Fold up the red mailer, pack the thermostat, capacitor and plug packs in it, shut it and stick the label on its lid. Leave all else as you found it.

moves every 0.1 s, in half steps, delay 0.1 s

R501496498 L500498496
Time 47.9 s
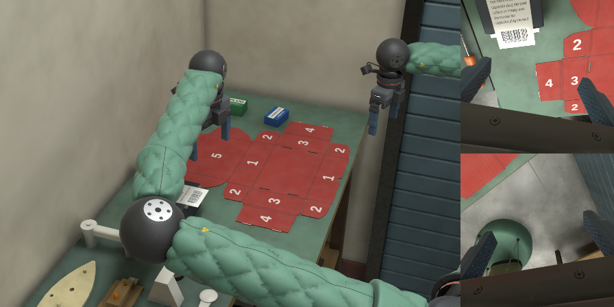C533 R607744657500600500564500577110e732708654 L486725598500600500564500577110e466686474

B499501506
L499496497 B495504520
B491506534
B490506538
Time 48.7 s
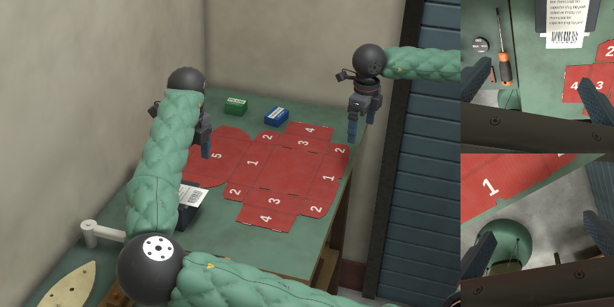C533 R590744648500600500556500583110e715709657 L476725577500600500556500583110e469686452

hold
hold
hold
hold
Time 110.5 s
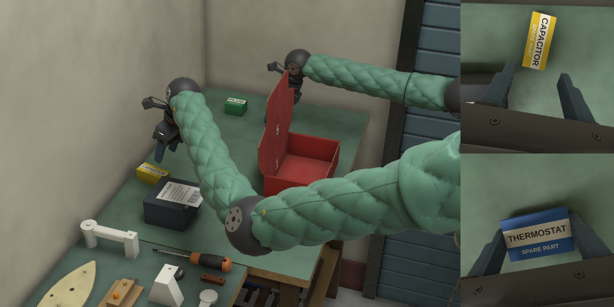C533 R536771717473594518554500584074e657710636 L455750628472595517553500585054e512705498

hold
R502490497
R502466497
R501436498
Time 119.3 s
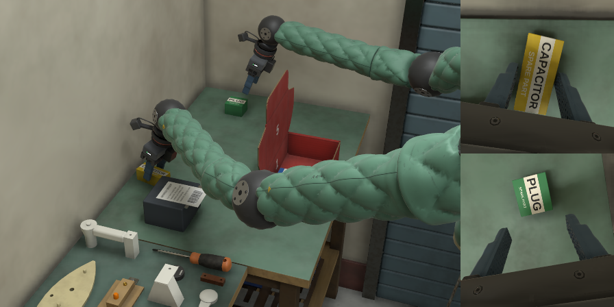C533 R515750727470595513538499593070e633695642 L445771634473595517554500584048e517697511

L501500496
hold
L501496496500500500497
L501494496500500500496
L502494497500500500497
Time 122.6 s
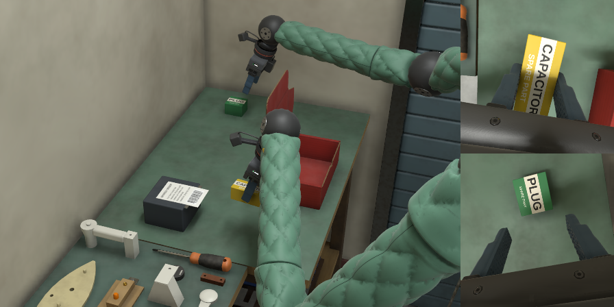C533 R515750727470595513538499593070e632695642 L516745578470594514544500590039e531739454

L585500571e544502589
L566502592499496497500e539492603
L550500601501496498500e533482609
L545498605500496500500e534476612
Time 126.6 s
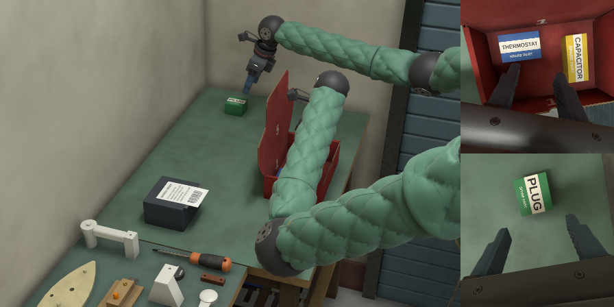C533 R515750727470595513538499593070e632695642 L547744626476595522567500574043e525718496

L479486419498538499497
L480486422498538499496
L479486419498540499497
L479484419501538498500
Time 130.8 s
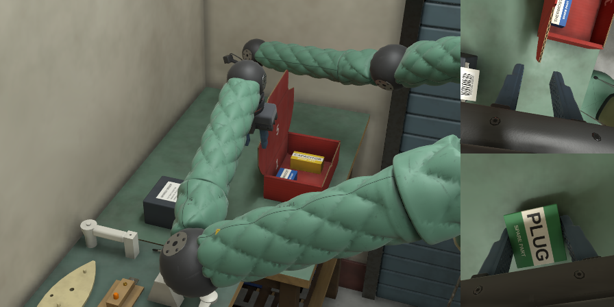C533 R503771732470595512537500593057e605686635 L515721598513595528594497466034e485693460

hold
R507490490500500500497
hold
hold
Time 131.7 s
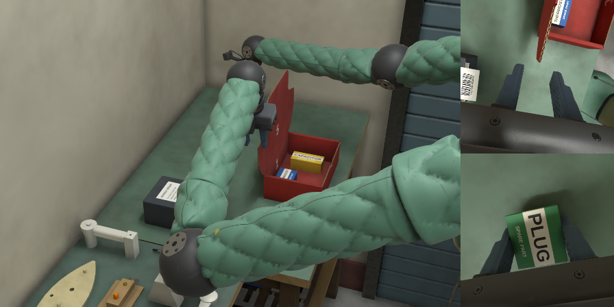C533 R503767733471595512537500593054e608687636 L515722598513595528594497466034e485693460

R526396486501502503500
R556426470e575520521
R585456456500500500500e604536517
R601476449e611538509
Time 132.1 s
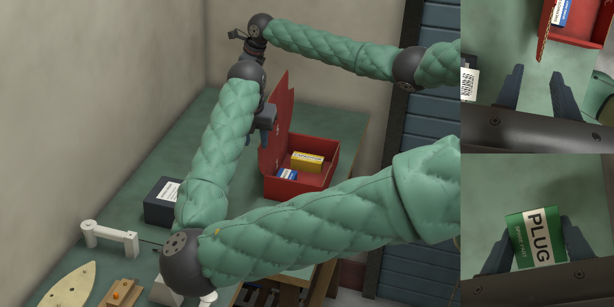C533 R509748730470595513538499593054e625692641 L515721598513595528594497466034e485693460

R606492446e614540502
R607498444e612532498
R608500442497498501500
R604496445
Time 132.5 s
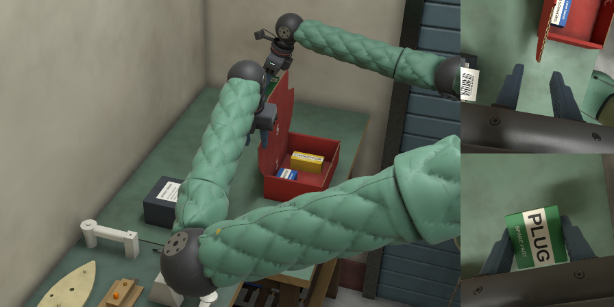C533 R533745717470595513537499593054e661701643 L515721598513595528594497466034e485693460

R606498446
R607498441
R600498432
R588500419
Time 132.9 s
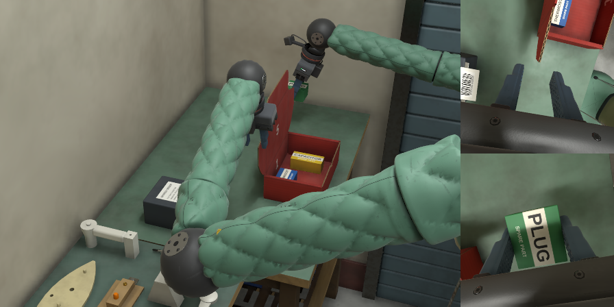C533 R554745706470595512537499593054e687701641 L515721598513595528594497466034e485693460

R563500405500498500500
R539500391
R513502384
R491502384
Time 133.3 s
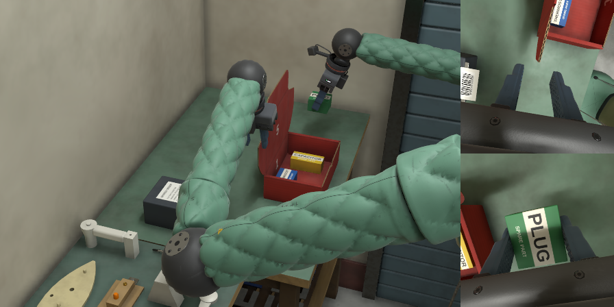C533 R565745689470594513536499593054e701700638 L515721598513595528594497466034e485693460

R476502381
R471500385
R471502382
R471500385
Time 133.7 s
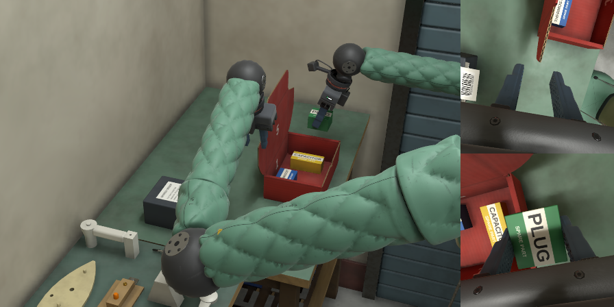C533 R562746665470595513536499593054e702705634 L515722598513595528594497466034e485693460

R471500382
R470498384500498500500
R470500384
R470500384
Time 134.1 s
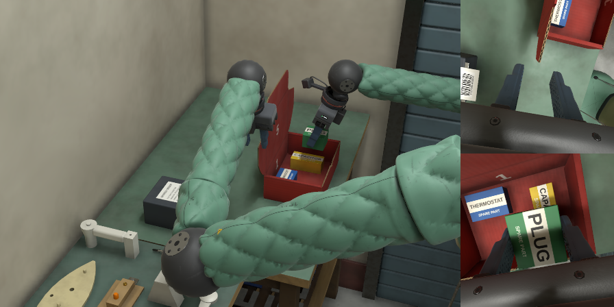C533 R555747638470594513535499594054e695715627 L515721598513595528594497466034e485693460

R475500404
R487498451
hold
hold
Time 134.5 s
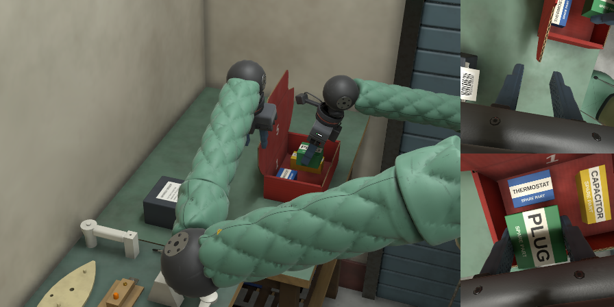C533 R550747622470595512535499594054e691720624 L515721598513595528594497466034e485693461

hold
R502496497
R501500496
R499530497
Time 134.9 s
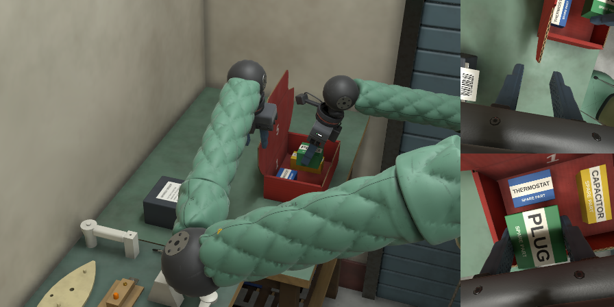C533 R551747623470595512535499594054e691720624 L515721598513595528594497466034e485693461

R499566497
R501584498
R501578498
R501562498
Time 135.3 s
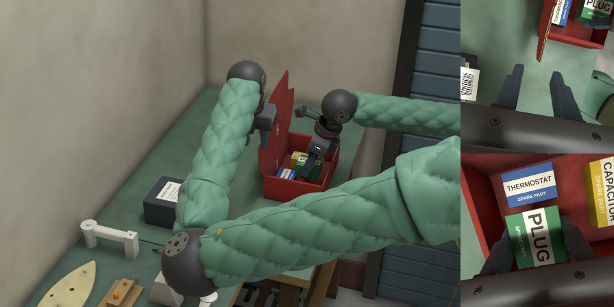C533 R550761623470595512535499594054e693723619 L515721598513595528594497466034e485693461

R501546498500498500500
R499524497
R501512496500500500510
hold
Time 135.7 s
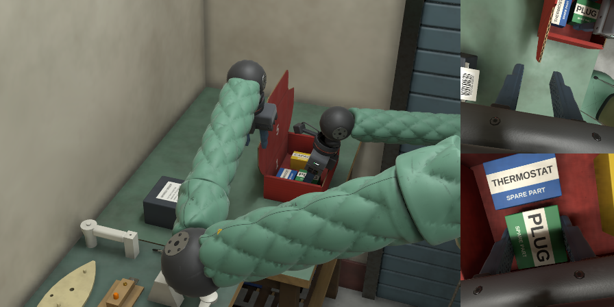C533 R550770623470595512534499594054e693724618 L515721598513595528594497466034e485693461

hold
R501496498
R501492498
R501456498
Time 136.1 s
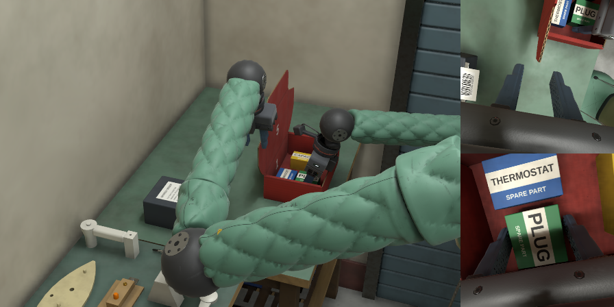C533 R550770623470595512534500594064e693725617 L515721598513595528594497466034e485693461

R501414498
R503392507500498500500
R506402516499492502497
R513428535499480502500
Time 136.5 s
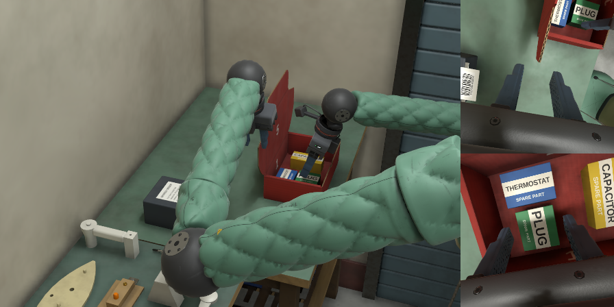C533 R551754624469595511533500594064e693721621 L515721598513595528594497466034e485693461

R518458553498470503500
R521476562497464505500
R523482566497462505497
R524482569497462505500
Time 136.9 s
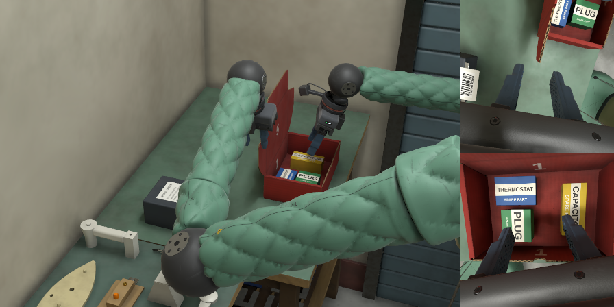C533 R554746635465594502512502599058e698711630 L515722598513595528594497466034e485693461

R524482569497462505497
R523484566498462506500
R525484570498462506497
R525484570497462505500
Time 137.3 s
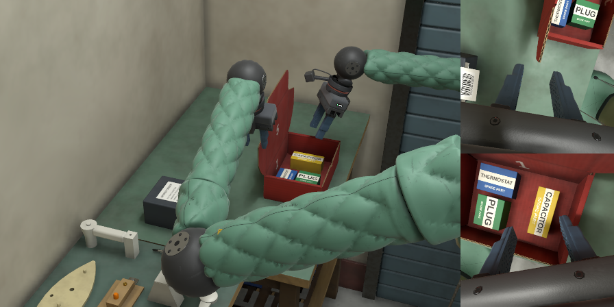C533 R560743652463592489480504598052e706697638 L515721598513595528594497466034e485693460

R527482568497462505497
R526482565497462505500
R523482566498462503497
R517478562499464504500
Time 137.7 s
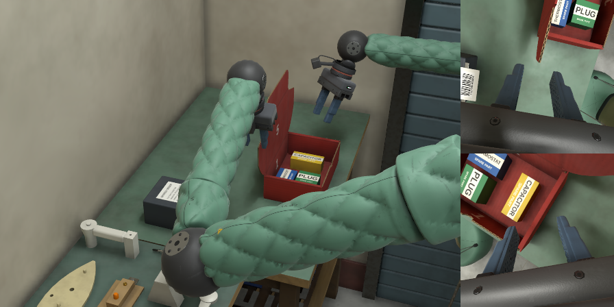C533 R565740665464591477457506590046e707691642 L515721598513595528594497466034e485693460

R509476559498462506497
R497472551497462505500
R486468546498462503497
R473464537498462503500
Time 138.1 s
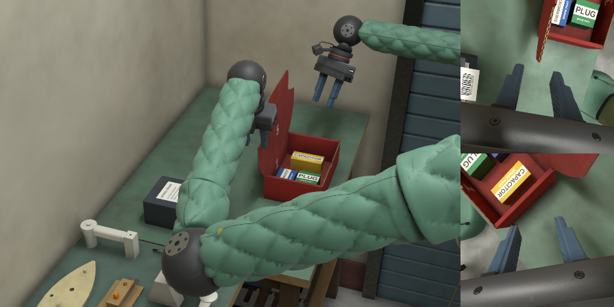C533 R565736677469589466434506575040e701689645 L515721598513595528594497466034e485693460

R462460532498462506497
R453458524498462506500
R447452522499462504500
R443452520498462503500
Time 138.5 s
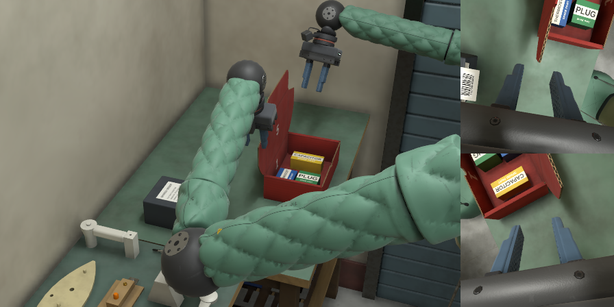C533 R555727685478587456414504551037e680688650 L515722598513595528594497466034e485693460

R445452518498464503500
R463466512498476503500
R486484503501492503497
R503496499502500501500
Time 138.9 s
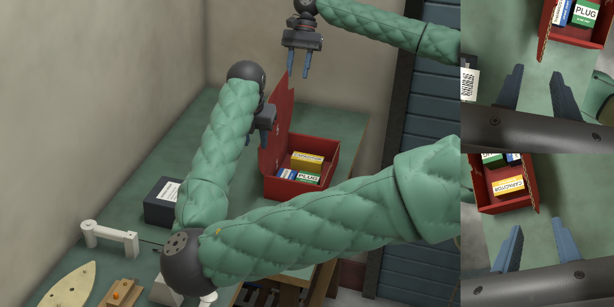C533 R547721688484586451406502535037e666686652 L515722598513595528594497466034e485693460

hold
hold
hold
hold
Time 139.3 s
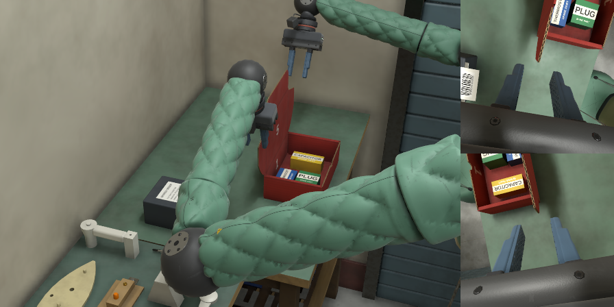C533 R548721688484586451406502535034e666686652 L515721598513595528594497466034e485693460

hold
hold
hold
hold
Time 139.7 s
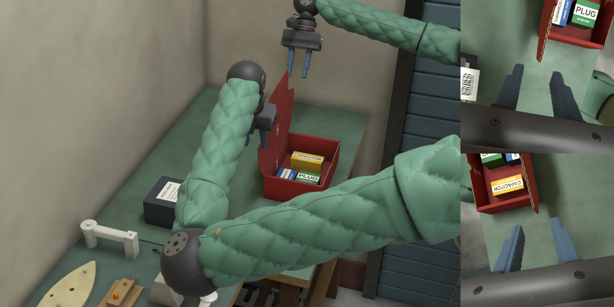C533 R547721688484586451406502535034e666686652 L515722598513595528594497466034e485693460

R502496497
R505496496
hold
hold
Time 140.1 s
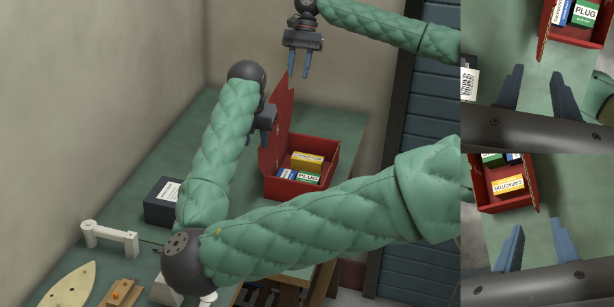C533 R548721688484586451406502535034e667686652 L515721598513595528594497466034e485693460

hold
Le509510511
Le524532514
Le538550516
Le545558518
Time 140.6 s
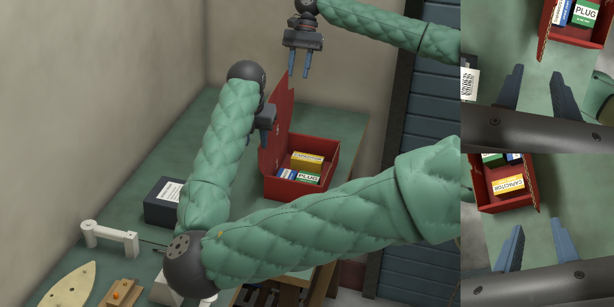C533 R548721688484586451406502535034e667686652 L515721598513595528594497466034e487696460

Le547556519
Le550556522
Le540540519
hold
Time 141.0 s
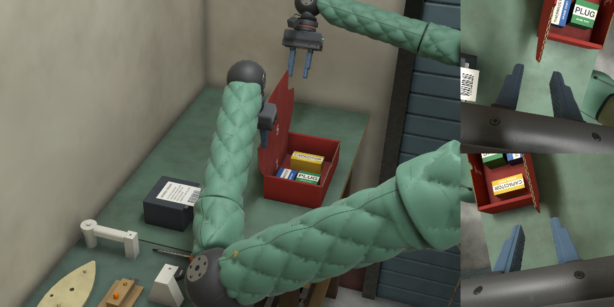C533 R548721688484586451406502535034e667686652 L515721598513595528594497466034e498710463

hold
hold
R492516473500502500500 L509520516500498500500
R484536448501504498500 L517542533500496500500
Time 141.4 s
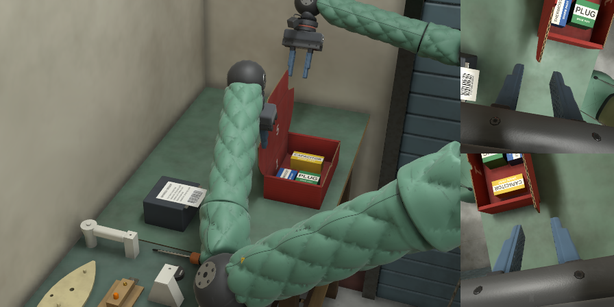C533 R548721688484586451406502535034e667687651 L515722598513595528594497466034e499710464

R484548448 L517554533
R490544464 L510548521
R494526479 L504530508
R498506489 L503508499
